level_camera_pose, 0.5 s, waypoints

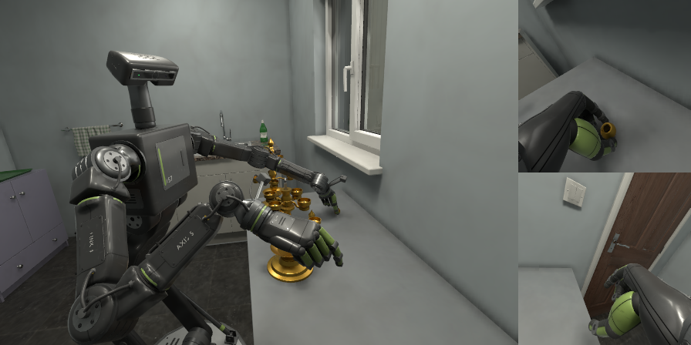R 96 322 437, 46 89 6, 75 -35 -56, 41, tips 15 8 124, 15 85 125, 6 43 74, -10 40 66, -22 39 60. L 335 552 1135, 33 94 -8, -23 0 -97, 15, tips 15 -24 124, 15 -64 126, 7 -43 74, -10 -41 66, -22 -39 60. Base. Camera 572, -2 28 96, 100 8 0
R524580359546589506575465444041t500500500i500500500m500500500r500500500l500500500 L584638534533594492477500403015t500500500i500500500m500500500r500500500l500500500 B500500500

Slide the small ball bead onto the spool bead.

Rr500500499 L584638534533594492477500403000t501481495i503519494m500500497r500500497l501499498
